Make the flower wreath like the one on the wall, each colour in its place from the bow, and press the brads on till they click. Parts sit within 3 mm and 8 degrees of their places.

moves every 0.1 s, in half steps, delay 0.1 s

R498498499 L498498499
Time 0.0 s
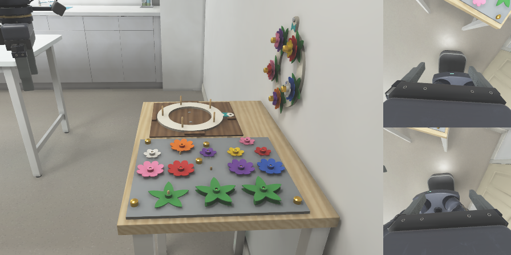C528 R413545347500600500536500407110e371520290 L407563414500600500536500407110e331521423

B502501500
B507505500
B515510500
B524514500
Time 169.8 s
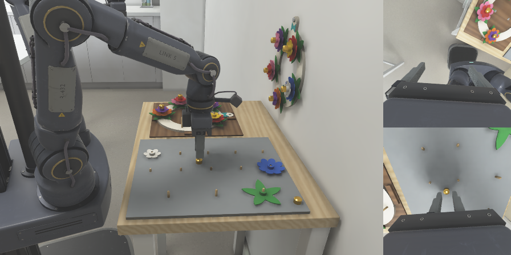C528 R505614417500600500505500400026e445521380 L434563531500600500536500407110e360524517

hold
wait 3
R499498502
hold
hold
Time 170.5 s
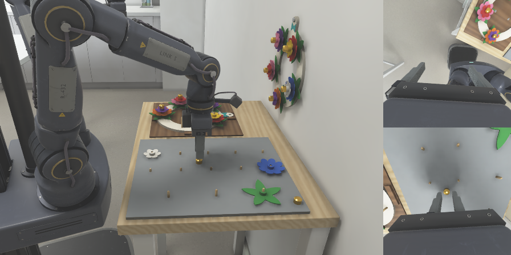C528 R505614417500600500505500400026e445521381 L434563531500600500536500407110e360524517

hold
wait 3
R498514499
R498526499
R498528499
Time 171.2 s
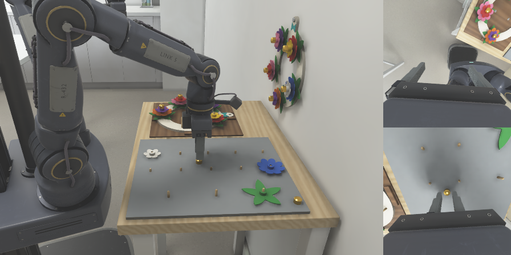C528 R505616417500600500505500400026e446521381 L434563531500600500536500407110e360524517

R498524499
R499514497
hold
hold
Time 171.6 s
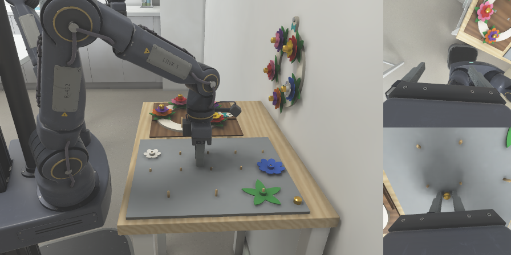C528 R506621417500600500505500400026e448522382 L434563531500600500536500407110e360524517

R497498501502500501474
hold
R498498499500500500500
hold
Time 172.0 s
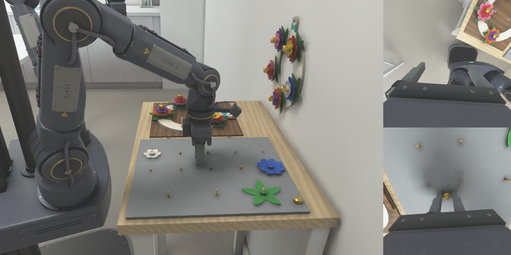C528 R506621417500600500505500400026e448522382 L434563531500600500536500407110e360524517

hold
hold
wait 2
R498490499
R499478502
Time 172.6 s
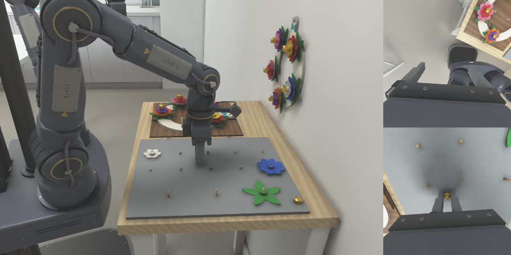C528 R505620417500600500505500400017e448522382 L434563531500600500536500407110e360524517

R502472514
R506470531
R511468555
R515466579
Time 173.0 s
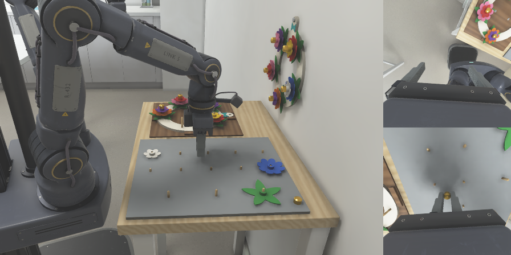C528 R507615421500600500505500400017e447521382 L434563531500600500536500407110e360524517

R519472596
R523478602
R524482609
R522486608
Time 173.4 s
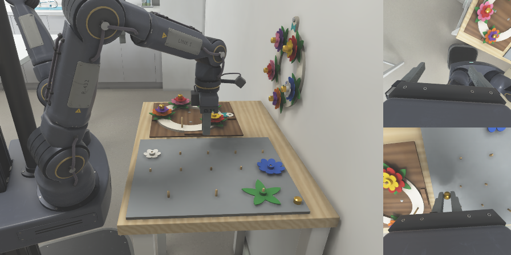C528 R511609442500600500505500400017e455523392 L434563532500600500536500407110e360524517

R522490608
R521494606
R520496598
R516498582
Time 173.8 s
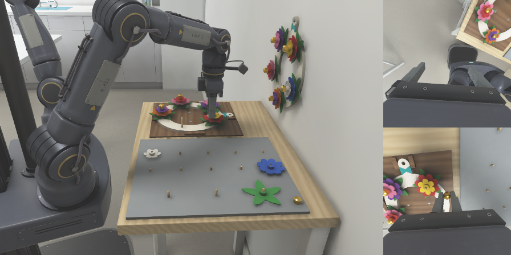C528 R516607464500600500505500400017e463527408 L434563532500600500536500407110e359524517

R513500560
R508502536
R503500517
R500500504
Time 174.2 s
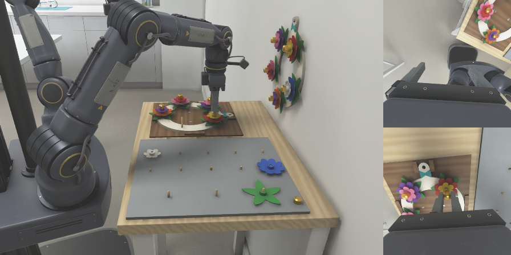C528 R519608476500600500505500400017e468532419 L434563532500600500536500407110e359524517

hold
hold
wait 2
R500498496
hold
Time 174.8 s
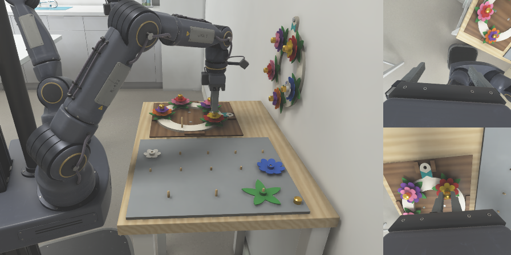C528 R519608476500600500505500400017e468533419 L434563532500600500536500407110e359524517

hold
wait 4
R498502499
R500506500
R501510498
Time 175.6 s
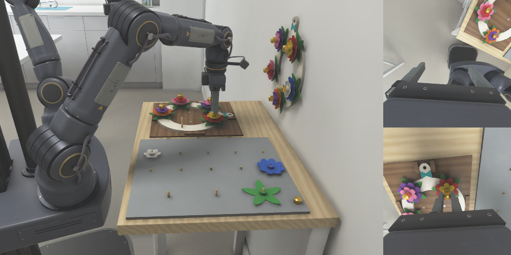C528 R519608476500600500505500400017e468533419 L434563532500600500536500407110e359524517

R499512497
R497516497
R498520499
R499518497
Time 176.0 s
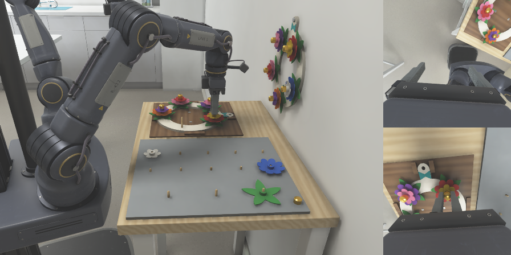C528 R519611476500600500505500400017e468533420 L434563532500600500536500407110e359524517

R499518497
hold
hold
R499510497
R499502497
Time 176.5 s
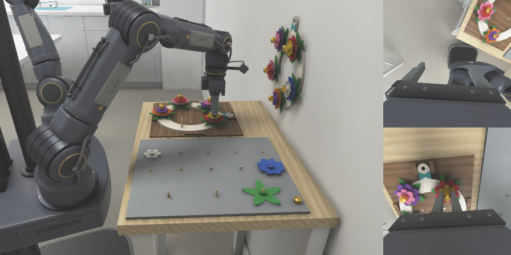C528 R519612476501600501505500400017e469533420 L434563532500600500536500407110e360524517

R499496497
R499492497
hold
hold
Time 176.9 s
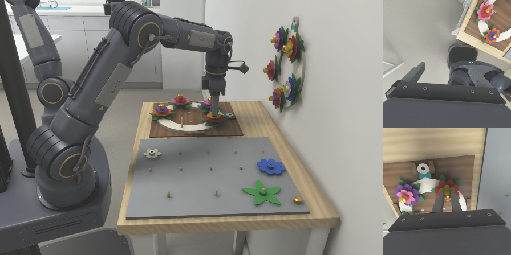C528 R520611476500600500505500400017e468533420 L434563532500600500536500407110e360524517

hold
R498496499
hold
hold
hold
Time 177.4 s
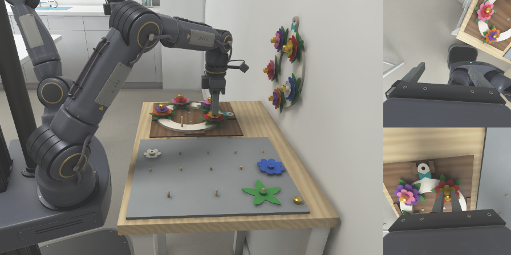C528 R519611476500600500505500400017e468533420 L434563532500600500536500407110e359524517

hold
R499500497
R499504497500500500510
R499502497500500500509
R498500499
hold
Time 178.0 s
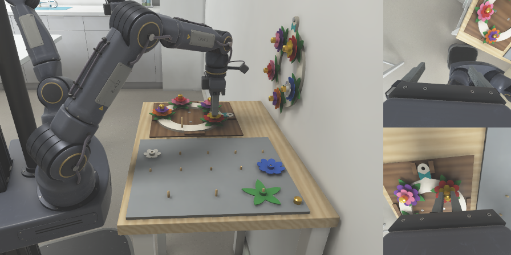C528 R520611476500600500505500400019e468533420 L434563532500600500536500407110e359524517

hold
hold
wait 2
R499484497
R501472494500500500497
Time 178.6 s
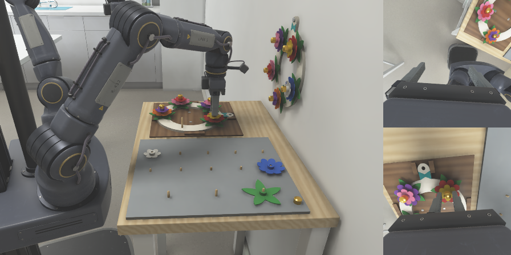C528 R519611476500600500505500400026e468533420 L434563532500600500536500407110e359524517

R504472476
R509484449
R519490419
R525494399
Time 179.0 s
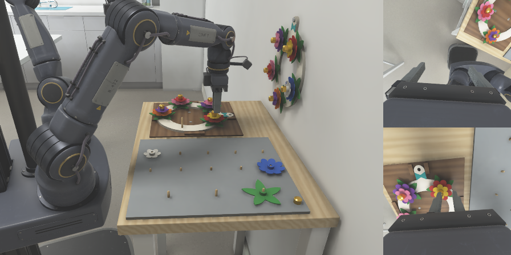C528 R521607469500600500505500400023e467531416 L434563532500600500536500407110e359524517

R526496391
R525498389
R527500389
R528502388
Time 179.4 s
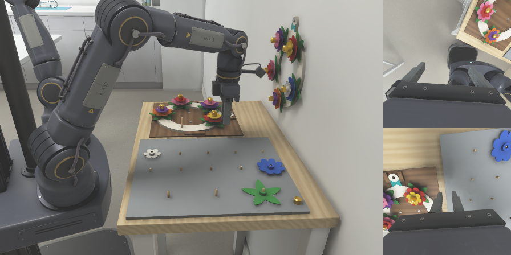C528 R527606447500600500505500400023e465528403 L434563532500600500536500407110e359524517

R527504385
R526506387
R526506387
R527508389
